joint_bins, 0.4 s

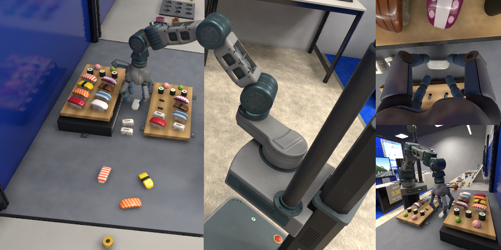R joints 8 -28 42 79 0 55 119, 674 147 850, 5 2 -100, -15 -99 -3, 61, tips 0 -40 158, 40 0 158, 0 39 157, -40 0 158. Torso joints 550. Base. Camera -125 830 1660, 44 -60 -67, -72 -68 13

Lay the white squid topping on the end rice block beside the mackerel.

128 128 132 129 128 124 130 95 128 129 128 128 128 128 128 128 128 128 128 128 128 128 128 128
